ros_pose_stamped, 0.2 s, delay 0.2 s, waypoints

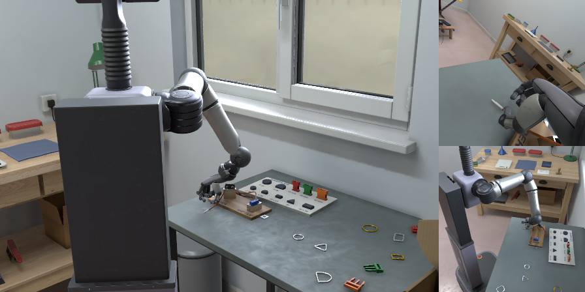R 346 -220 27, -21 15 -97, 57 82 0, 10, tips 15 24 90, 15 55 92, 5 37 63, -8 34 56. Base. Camera -1234 -214 742, 95 -3 -31, -4 -100 -2
pose: {position: {x: 0.3458, y: -0.2205, z: 0.0267}, orientation: {x: -0.298, y: -0.946, z: -0.039, w: 0.125}}
gripper: {position: 0.0096}
thumb: {thumb_x: 0.0147, thumb_y: 0.0238, thumb_z: 0.0903}
index: {index_x: 0.0145, index_y: 0.0550, index_z: 0.0916}
middle: {middle_x: 0.0048, middle_y: 0.0370, middle_z: 0.0626}
ring: {ring_x: -0.0084, ring_y: 0.0335, ring_z: 0.0558}
base: {forward: 0.0000, left: 0.0000, turn_left: 0.000}

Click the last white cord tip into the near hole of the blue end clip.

pose: {position: {x: 0.3454, y: -0.2196, z: 0.0240}, orientation: {x: -0.302, y: -0.944, z: -0.040, w: 0.126}}
gripper: {position: 0.0097}
thumb: {thumb_x: 0.0143, thumb_y: 0.0240, thumb_z: 0.0905}
index: {index_x: 0.0145, index_y: 0.0553, index_z: 0.0914}
middle: {middle_x: 0.0047, middle_y: 0.0361, middle_z: 0.0629}
ring: {ring_x: -0.0084, ring_y: 0.0336, ring_z: 0.0560}
base: {forward: 0.0000, left: 0.0003, turn_left: 0.000}
